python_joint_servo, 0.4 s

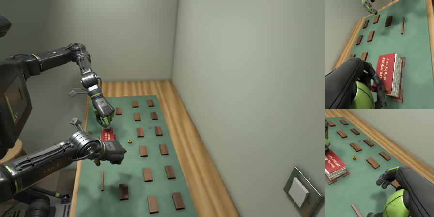R joints 115 73 -118 116 103 -42 18, 439 -223 950, -15 31 -94, 90 43 0, 60, tips 15 9 124, 24 84 125, 6 85 125, -10 40 66, -21 39 59. L joints 93 43 -99 121 70 -50 31, 413 47 903, 0 0 -100, -58 82 0, 3, tips 18 -33 106, 19 -59 108, 6 -44 64, -10 -41 58, -22 -41 52. Torso joints 368. Base. Camera 482 -882 1587, 19 82 -53, 98 -19 6
right.servo_j([2.000, 1.265, -2.063, 2.021, 1.803, -0.730, 0.313])
right.gripper.move(0.060)
right.move_thumb(0.015, 0.009, 0.124)
right.move_index(0.024, 0.084, 0.125)
right.move_middle(0.006, 0.085, 0.125)
right.move_ring(-0.010, 0.040, 0.066)
right.move_little(-0.021, 0.039, 0.059)
left.servo_j([1.620, 0.756, -1.726, 2.120, 1.222, -0.869, 0.543])
left.gripper.move(0.003)
left.move_thumb(0.018, -0.033, 0.106)
left.move_index(0.019, -0.059, 0.108)
left.move_middle(0.006, -0.044, 0.064)
left.move_ring(-0.010, -0.041, 0.058)
left.move_little(-0.022, -0.041, 0.052)
torso.move(0.368)
base.move(0.000, 0.000, 0.000)

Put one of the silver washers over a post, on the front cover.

right.servo_j([1.999, 1.266, -2.063, 2.020, 1.803, -0.729, 0.312])
right.move_thumb(0.015, 0.010, 0.124)
right.move_index(0.024, 0.083, 0.125)
right.move_middle(0.006, 0.084, 0.125)
right.move_ring(-0.010, 0.041, 0.065)
left.servo_j([1.602, 0.742, -1.730, 2.118, 1.190, -0.864, 0.565])
left.gripper.move(0.000)
left.move_thumb(0.018, -0.037, 0.104)
left.move_index(0.019, -0.055, 0.106)
left.move_ring(-0.011, -0.042, 0.058)
left.move_little(-0.021, -0.041, 0.052)
